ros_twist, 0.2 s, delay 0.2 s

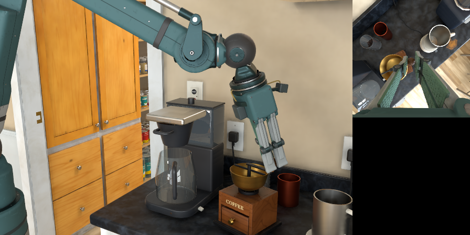R 839 -336 230, 34 1 -94, 4 -100 0, 23. Camera 392 -1193 577, 21 95 -24, 98 -22 -1

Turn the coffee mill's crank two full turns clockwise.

twist: {linear: {x: 0.003, y: -0.001, z: 0.000}, angular: {x: -0.01, y: 0.00, z: 0.04}}
gripper: {position: 0.064}
